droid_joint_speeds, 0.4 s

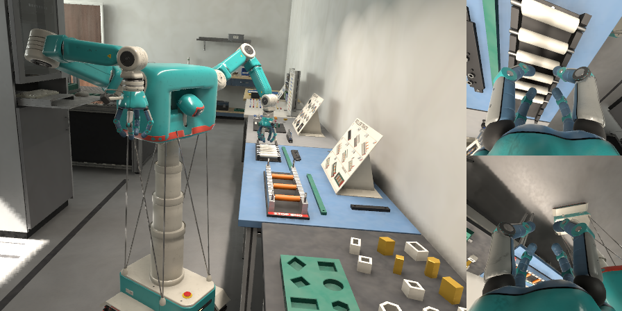R joints 66 117 -60 122 112 -86 -101, 303 -481 303, 1 -1 -100, -57 82 -1, 42, tips 0 -28 123, 28 0 123, 0 27 123, -28 0 123. L joints 27 120 -75 123 -86 37 -75, 205 558 94, 1 1 -100, 4 -100 -1, 42, tips 0 27 123, 28 0 123, 0 -28 123, -28 0 123. Torso joints 482. Base. Camera 1124 -1228 559, -51 81 -27, 84 55 6

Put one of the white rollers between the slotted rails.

[0.00, 0.00, 0.00, 0.00, 0.00, 0.00, 0.00, 0.67, 0.000, 0.000, 0.000, 0.000, 0.000, 0.000, 0.000, 0.000, 0.000, 0.000, 0.000, 0.000, -0.02, -0.02, -0.40, -0.65, 0.86, -0.18, -1.82, 0.67, 0.000, 0.000, 0.000, 0.000, 0.000, 0.000, 0.000, 0.000, 0.000, 0.000, 0.000, 0.000, 0.000, 0.000, 0.000, 0.000]
